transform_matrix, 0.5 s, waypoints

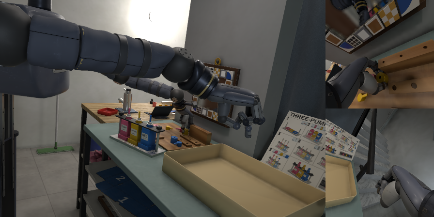R 688 -332 295, 43 1 -90, 90 -1 43, 0, tips 21 44 80, 18 47 124, 6 44 75, -10 40 66, -22 39 60. L 629 485 39, 0 0 -100, -62 -79 0, 26, tips 16 -26 124, 24 -68 125, 7 -68 125, -10 -40 62, -21 -39 56. Base. Camera 493 -901 456, 0 98 -22, 99 3 12
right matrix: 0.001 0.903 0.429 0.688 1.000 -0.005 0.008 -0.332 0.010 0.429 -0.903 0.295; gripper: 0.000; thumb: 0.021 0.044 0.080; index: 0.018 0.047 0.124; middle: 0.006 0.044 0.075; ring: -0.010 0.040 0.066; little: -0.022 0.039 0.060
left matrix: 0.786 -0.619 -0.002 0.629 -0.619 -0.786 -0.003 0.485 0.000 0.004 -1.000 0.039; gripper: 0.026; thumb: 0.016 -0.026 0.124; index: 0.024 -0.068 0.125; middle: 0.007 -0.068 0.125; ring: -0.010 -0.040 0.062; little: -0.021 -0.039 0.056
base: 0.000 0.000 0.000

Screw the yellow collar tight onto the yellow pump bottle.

right matrix: 0.001 0.903 0.429 0.688 1.000 -0.006 0.009 -0.332 0.010 0.429 -0.903 0.296; little: -0.023 0.038 0.060
left matrix: 0.786 -0.619 -0.002 0.611 -0.619 -0.786 -0.003 0.451 0.000 0.003 -1.000 0.115; gripper: 0.011; thumb: 0.015 -0.035 0.122; index: 0.023 -0.065 0.124; middle: 0.006 -0.061 0.124; ring: -0.010 -0.040 0.058; little: -0.021 -0.040 0.053
base: 0.000 0.000 0.001
